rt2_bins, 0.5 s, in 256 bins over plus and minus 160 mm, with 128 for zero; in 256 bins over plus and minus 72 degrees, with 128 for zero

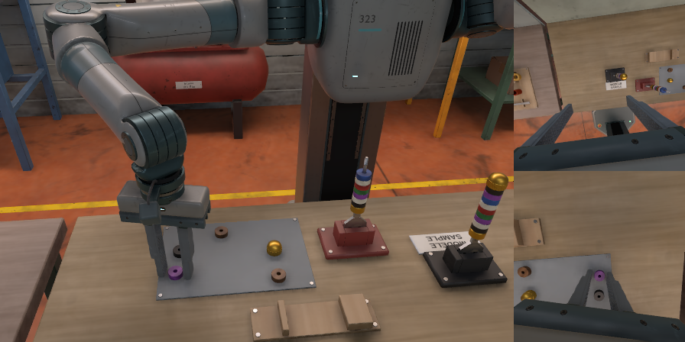R 529 -490 778, 0 0 -100, -25 -97 0, 34. L 534 111 1103, 0 0 -100, 0 -100 0, 128. Camera 1049 -417 1333, -81 10 -57, 13 99 0

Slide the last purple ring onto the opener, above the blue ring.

0 127 128 128 128 128 128 215 128 128 128 128 128 128 0
